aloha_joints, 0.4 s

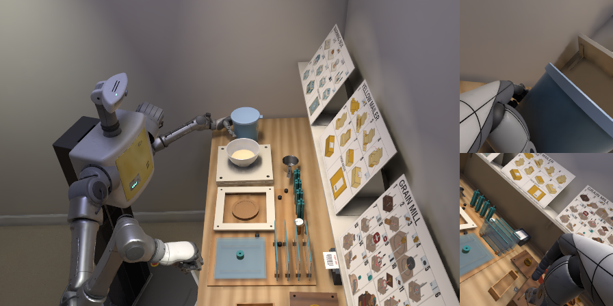R joints 26 61 20 129 86 -96 10, 525 -380 353, 13 10 -99, 81 57 16, 6, tips 16 35 134, 17 67 135, 7 47 80, -11 44 71. L joints -29 18 51 110 80 -33 38, 308 703 65, 94 -26 -22, -27 -96 0, 104, tips 9 13 131, 25 -123 127, 6 -122 130, -11 -119 128. Torso joints 778. Base. Camera 967 -1066 1432, -30 72 -63, 94 34 -6
[-0.511, 0.314, 0.890, 1.916, 1.399, -0.572, 0.656, 1.00, 0.009, 0.013, 0.131, 0.025, -0.123, 0.127, 0.006, -0.122, 0.130, -0.011, -0.119, 0.128, 0.450, 1.060, 0.344, 2.244, 1.497, -1.673, 0.182, 0.05, 0.016, 0.035, 0.134, 0.017, 0.067, 0.135, 0.007, 0.047, 0.080, -0.011, 0.044, 0.071, 0.778, 0.000, 0.000, 0.000]

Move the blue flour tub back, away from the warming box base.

[-0.495, 0.300, 0.957, 1.930, 1.591, -0.564, 0.599, 1.00, 0.007, -0.019, 0.133, 0.024, -0.108, 0.131, 0.006, -0.108, 0.133, -0.011, -0.112, 0.130, 0.449, 1.060, 0.346, 2.244, 1.497, -1.673, 0.182, 0.06, 0.016, 0.035, 0.134, 0.016, 0.066, 0.135, 0.007, 0.047, 0.080, -0.011, 0.044, 0.071, 0.778, 0.000, 0.000, 0.000]
